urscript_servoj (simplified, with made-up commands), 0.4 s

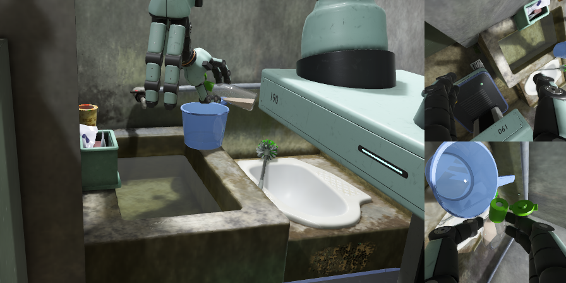R joints 44 53 -38 94 128 -43 -34, 65 -837 204, -69 -40 -60, -40 -48 78, 41, tips 0 -34 176, 15 26 178, -15 32 177. L joints -59 47 -11 108 5 39 94, 351 -232 373, -7 -26 -96, -41 -87 27, 152, tips 0 92 177, 15 -91 178, -15 -91 178. Torso joints 308. Camera 532 574 526, -29 -90 -32, -96 29 5
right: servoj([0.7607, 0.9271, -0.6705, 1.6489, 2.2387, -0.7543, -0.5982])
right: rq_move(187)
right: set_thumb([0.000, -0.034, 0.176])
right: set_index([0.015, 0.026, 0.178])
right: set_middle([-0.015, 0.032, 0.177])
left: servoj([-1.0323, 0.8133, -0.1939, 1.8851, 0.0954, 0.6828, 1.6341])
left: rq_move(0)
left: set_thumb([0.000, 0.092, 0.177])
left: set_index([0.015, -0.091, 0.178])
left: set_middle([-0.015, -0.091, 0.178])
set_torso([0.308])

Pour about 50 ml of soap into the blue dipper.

right: servoj([0.7857, 1.0998, -0.6661, 1.4752, 2.3947, -1.0058, -0.5450])
right: rq_move(211)
right: set_thumb([0.000, -0.017, 0.170])
right: set_index([0.015, 0.008, 0.172])
right: set_middle([-0.015, 0.021, 0.174])
left: servoj([-1.0373, 0.8141, -0.1999, 1.8834, 0.0891, 0.6934, 1.6356])
